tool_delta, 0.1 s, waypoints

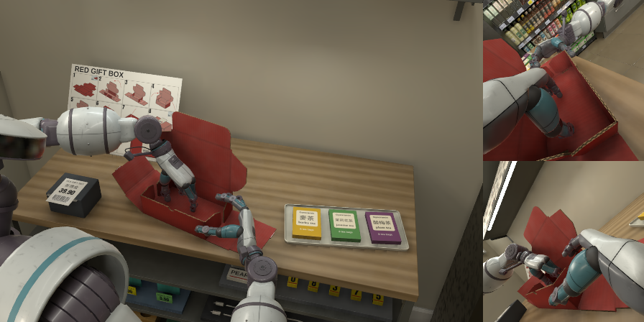R -64 987 1100, -86 6 51, 48 -27 84, 101, tips 21 -6 154, 29 110 155, 10 121 154. L -174 1035 1201, 0 100 0, -87 0 49, 48, tips 21 -12 153, 21 -106 154, 9 -54 91. Base. Camera 1057, 1 59 81, 100 -2 0

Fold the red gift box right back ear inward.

R490498501501501506499t500500500i500500500m495498501 L499501511499501501503t500502500i501500500m500500499 B500500500
